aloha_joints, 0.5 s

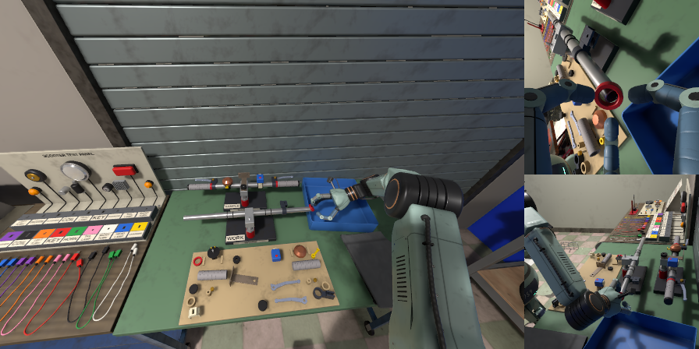R joints 23 56 70 54 84 40, 558 -41 122, 2 84 -54, 3 -54 -84, 42, tips 0 -29 133, 25 14 133, -25 14 133. Torso joints 279. Base. Camera 57 207 740, 77 -2 -64, -3 -100 0
[0.408, 0.973, 1.215, 0.948, 1.472, 0.701, 0.29, 0.000, -0.029, 0.133, 0.025, 0.014, 0.133, -0.025, 0.014, 0.133, 0.279, 0.000, 0.000, 0.000]

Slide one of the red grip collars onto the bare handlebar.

[0.360, 0.862, 1.297, 0.816, 1.319, 0.763, 0.29, 0.000, -0.029, 0.132, 0.025, 0.014, 0.133, -0.025, 0.014, 0.133, 0.279, 0.000, 0.000, 0.000]
